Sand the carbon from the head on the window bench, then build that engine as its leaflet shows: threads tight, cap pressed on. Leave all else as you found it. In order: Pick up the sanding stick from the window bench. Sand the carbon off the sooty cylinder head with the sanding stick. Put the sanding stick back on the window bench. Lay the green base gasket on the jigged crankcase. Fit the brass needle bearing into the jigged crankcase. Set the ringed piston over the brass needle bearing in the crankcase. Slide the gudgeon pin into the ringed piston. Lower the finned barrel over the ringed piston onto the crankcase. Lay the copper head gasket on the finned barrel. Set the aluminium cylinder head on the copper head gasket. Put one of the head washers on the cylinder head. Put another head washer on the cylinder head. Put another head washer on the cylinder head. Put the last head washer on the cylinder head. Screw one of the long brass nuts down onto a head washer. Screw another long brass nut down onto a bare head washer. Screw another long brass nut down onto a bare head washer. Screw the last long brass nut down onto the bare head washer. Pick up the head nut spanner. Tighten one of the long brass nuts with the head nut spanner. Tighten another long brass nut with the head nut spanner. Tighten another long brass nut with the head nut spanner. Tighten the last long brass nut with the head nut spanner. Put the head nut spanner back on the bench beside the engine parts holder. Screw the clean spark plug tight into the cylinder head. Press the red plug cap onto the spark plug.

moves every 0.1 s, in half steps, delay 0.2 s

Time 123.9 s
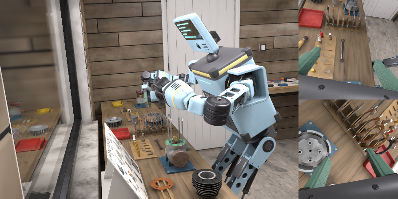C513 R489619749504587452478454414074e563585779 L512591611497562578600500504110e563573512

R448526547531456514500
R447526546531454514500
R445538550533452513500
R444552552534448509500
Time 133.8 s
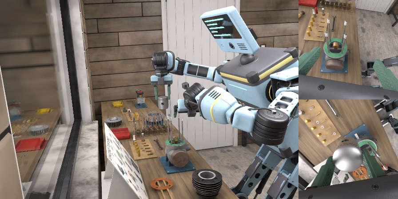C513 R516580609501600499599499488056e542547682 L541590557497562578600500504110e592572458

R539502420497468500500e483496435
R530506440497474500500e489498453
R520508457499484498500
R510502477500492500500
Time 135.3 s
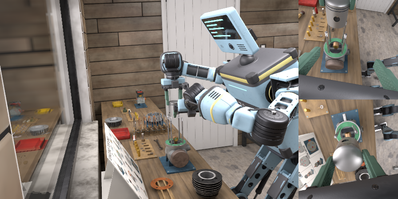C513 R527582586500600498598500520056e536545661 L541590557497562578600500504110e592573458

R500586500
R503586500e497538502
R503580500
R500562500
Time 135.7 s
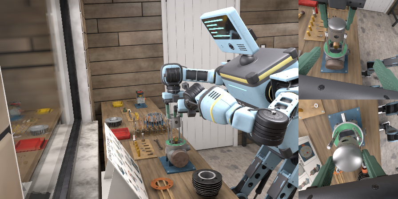C513 R527602586500600498598500519056e535555663 L541591557497562578600500504110e592573458

R500546500
R500524500501500502500
hold
hold
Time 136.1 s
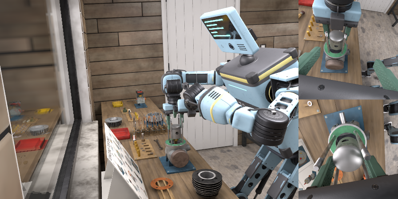C513 R528614586500600498598500518056e535562664 L541591557497562578600500504110e592573458

hold
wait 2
R500496500
hold
hold
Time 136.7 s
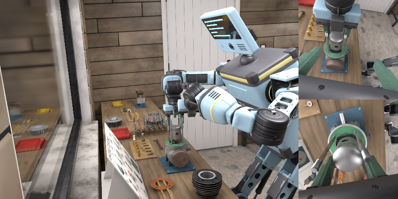C513 R528614586500600498598501518056e534562664 L541591557497562578600500504110e592573458

hold
R500502500
R498506501
R498510501
R497510500
R499510498
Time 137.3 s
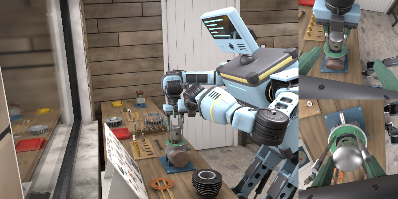C513 R527615586499600498598501519056e534562664 L541591557497562578600500504110e592573458

R500510500
R500510500
R500510500
R500510500
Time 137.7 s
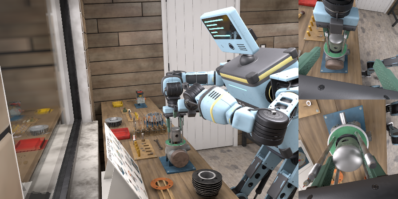C513 R527617586500600498598501518056e534564664 L541591557497562578600500504110e592573458

R500510500
R500510500
R500510500
R500510500
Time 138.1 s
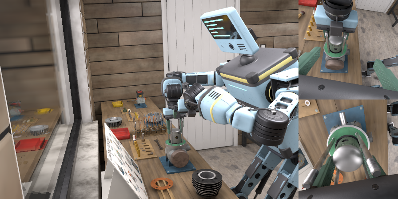C513 R527620586499600498598501518056e534565664 L541591557497562578600500504110e592573458

R500510500
R500508500
R500508500
R500510500
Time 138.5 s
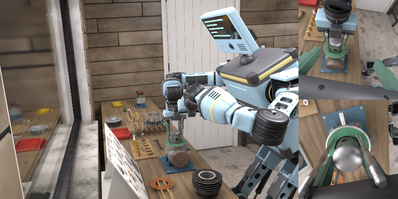C513 R527622586500600498598501518056e535567664 L541591557497562578600500504110e592573458

R500498500
hold
hold
R501500502
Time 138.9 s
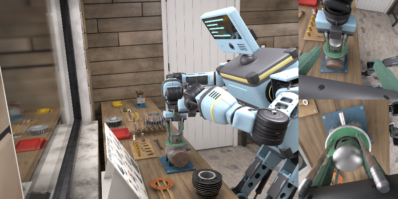C513 R527623586500600499598501519056e535567663 L541591557497562578600500504110e592573458

hold
hold
L504512489492522526500
R500498500500500500510 L507524477484546552500
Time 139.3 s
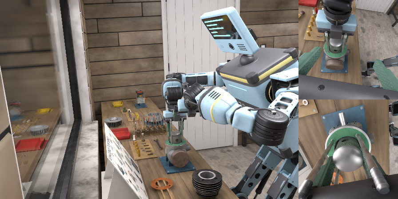C513 R527623586499600498598501518056e535567664 L541591557497562578600500504110e592573458

L508530471480558563500
R500496500 L510532470478564567500
R500482500 L509534468479570569500e508506497
R500462500 L509534468480574566500e510502493
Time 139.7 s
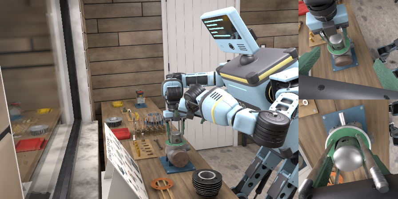C513 R527623586499600498598501518066e535567664 L542595553498569573592530474110e593575458

R500448500 L510534467477576563500
R500438500 L510532467478576560500
R497422500 L509532468480578556500
R495412506500504500470 L509534468480582553500
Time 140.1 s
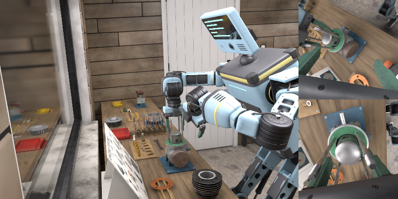C513 R527616586499600498598501518066e534564664 L544602546499579562541557428110e595576457

R481422532500524500500e509454526 L510532467479584551500
R463444563501544502500 L510530467479584549500
R449478592502560503500 L509532468480588546500
R443510606501570504500 L509534468479588541500e505500496
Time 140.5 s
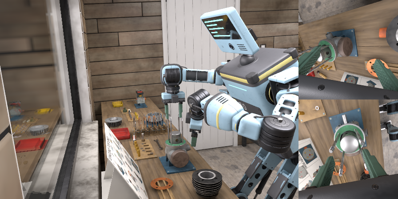C513 R525598589499600498599501511051e535555666 L546609539500587550468547418110e597578456

R441532610499576506500 L509532468479590539500e505498496
R443544606500574507500 L509530468481592535500e505500496
R443552604500574507500 L509532466481592532500e506502498
R445558602499574506500 L509532466481594527500e505500496
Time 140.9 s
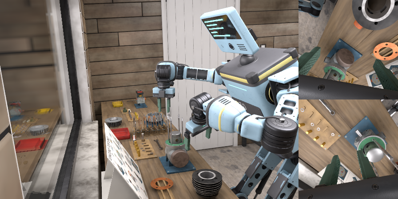C513 R513598611495600499592504461036e541555683 L548616532500593536412517456110e598578455

R446562601498574507500 L510530467481596525500
R446566601496574508500 L510530467481596522500
R447564598497572510500e529520538 L510530467482596519500
R448566597497572510500e526518531 L507530467481596515500
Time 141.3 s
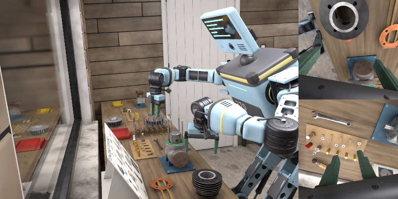C513 R501611633491600502555506417036e548561696 L551623524501597523403495525110e600579454

R447564596494572509500e521520524 L507530467481594512500
R449564594493570510500 L507528470483590508500
R456560584494562509500 L508522474485574504500
R464554568495548506500 L505514481490556503500e502492499
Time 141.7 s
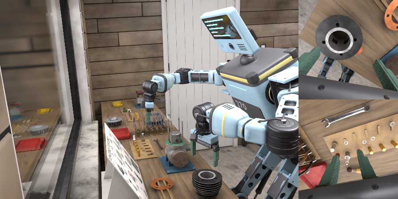C513 R489625655487599504502505400036e554566703 L552630517502600508446494584110e601579454

R481552537496526505500 L503510490494532502500
R496548511500508503500 L500504497
R500530500
hold
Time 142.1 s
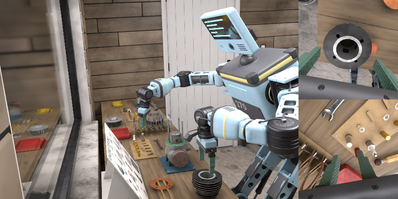C513 R481638669484599505467500406036e556571705 L554633513501600500486501599110e601578453

hold
R500500497500500500500
hold
R500502500500500500492
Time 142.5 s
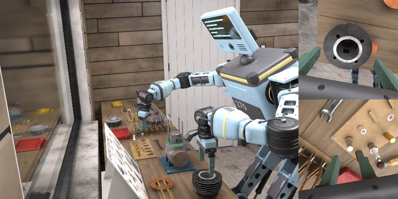C513 R481641669483598506466500406036e555572704 L554633513501600500486501599110e601578453

R498520497
R494538495
R495542496
R499534498
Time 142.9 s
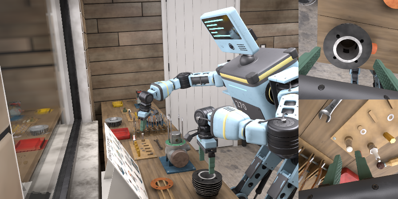C513 R481643669483598506466500406028e555573704 L554633513501600500486501599110e601578453

R499520498
R500506500
hold
R500500500500500500472
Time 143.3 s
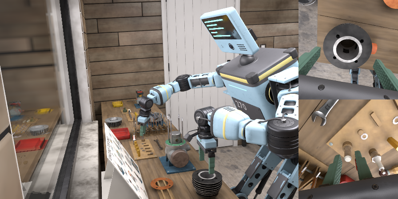C513 R480651668483598506466500406028e554576702 L554633513501600500486501599110e601579453

R500500500
hold
hold
hold
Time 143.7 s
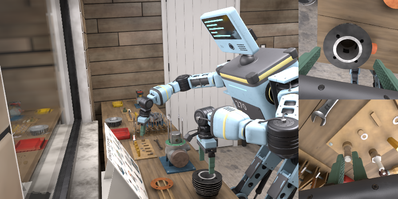C513 R480651668483598506466500406014e554576702 L554633513501600500486501599110e601579453

hold
R500470500
R501444494496502498500
R514442469481512495500e507476512
R530456440462524489500e512486516
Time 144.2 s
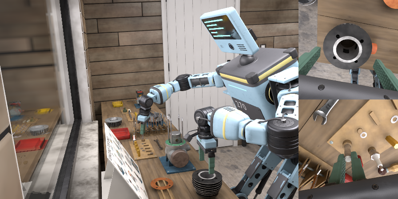C513 R480646668483598505466499406013e554576702 L554633513501600500486501599110e601579453

R539470410441534482500e515502516
R545482390429542473500
R550482384426544466500
R554480383428542459500
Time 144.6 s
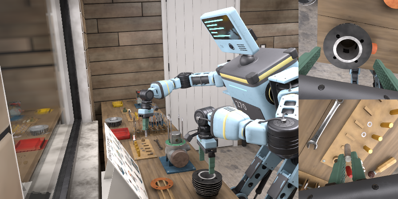C513 R487638653492596475447474419013e557573705 L554633513501600500486501599110e601579453

R560478387430536451500
R563476394432532447500e515538503
R575476407432528441500e523540507
R585474423434522437500
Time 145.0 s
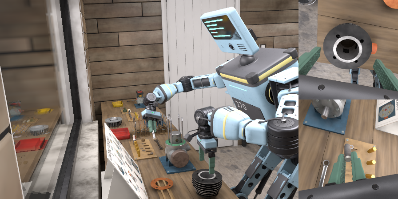C513 R499633628507570429417465457013e560580707 L554633513501600500486501599110e601579453

R586478445442514441500e538556511
R578482461454508450500e543562507
R551492464473504471500e529552498
R524500462489500488500e510538487
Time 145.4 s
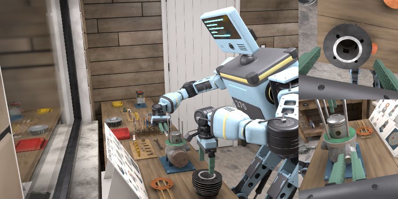C513 R517628613517527405402493480013e566590709 L554634513501600500486501599110e601578453

R508502471498500497500e500522487
hold
hold
hold
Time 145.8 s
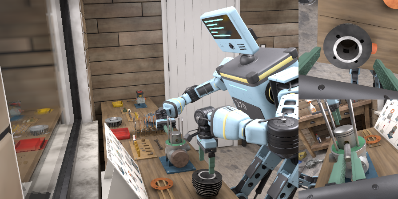C513 R522627607518517403402500481013e570598708 L554633513501600500486501599110e601578453

R502500499
R502502493
R503502490
R504502489500502500500
R506500491e504510499
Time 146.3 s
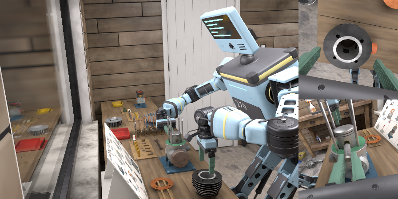C513 R522627607518517403402500482013e570598708 L554633513501600500486501599110e601578453

R504500489e505512496
R502500489e501510494
R502500489
R503502490
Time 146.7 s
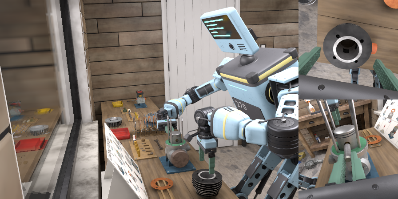C513 R523628604517517403402500482013e570600707 L554633513501600500486501599110e601578453

R502500489
R503500488
R503500488
R502500489
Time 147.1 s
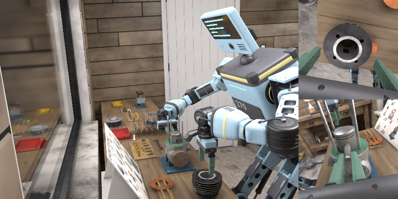C513 R524628602517517403402500482013e570601706 L554633513501600500486501599110e601578453

R502500489
R503500490
R503500490
R502500489
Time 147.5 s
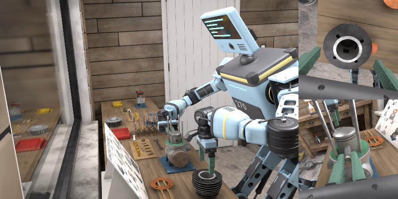C513 R524628599517517403402500482013e569602705 L554633513501600500486501599110e601578453

R502500489
R502500489
R503500490
R503500490
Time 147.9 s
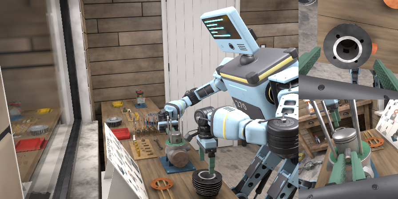C513 R525628597517517403402500482013e569602704 L554633513501600500486501599110e601578453

R502500489
R502500489
R503500490
hold
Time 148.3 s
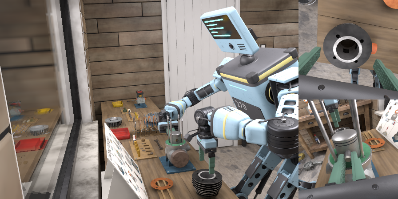C513 R525628595517517403402500482013e568603703 L554633513501600500486501599110e601578453

hold
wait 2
R500500500500500500510
R500500500500500500508
hold
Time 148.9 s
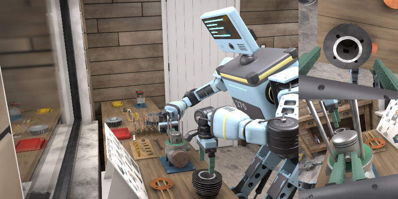C513 R525628593517517403402500482013e568603702 L554633513501600500486501599110e601578453

hold
R500500503
R498500511
R496500521
R497502522
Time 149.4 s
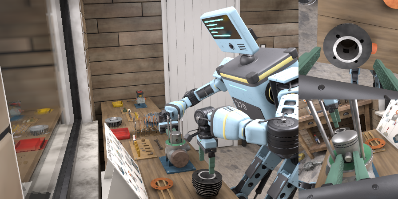C513 R525628593517517403402500482021e568603702 L554633513501600500486501599110e601578453

R496502518
R497502510
hold
R500500500
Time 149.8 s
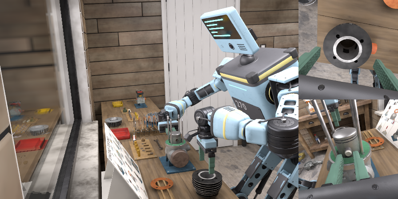C513 R525628598517517403402500482021e569603704 L554633513501600500486501599110e601578453

R500500500500500500479
hold
hold
hold
